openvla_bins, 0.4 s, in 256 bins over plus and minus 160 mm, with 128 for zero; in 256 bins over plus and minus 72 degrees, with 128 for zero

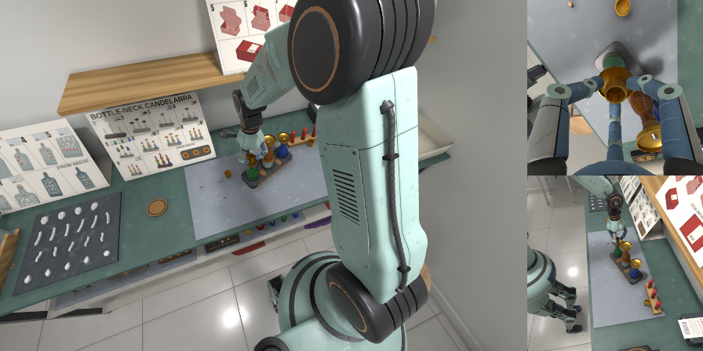R -49 -71 726, -5 52 85, 49 -73 47, 35, tips 0 -26 147, 22 13 146, -22 12 146. Base. Head -20 57. Camera 746, 0 -54 -84

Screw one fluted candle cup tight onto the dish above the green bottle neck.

128 128 128 133 80 50 63 128 128 128 128 128 128 128 128 128 128 128 128 128 128
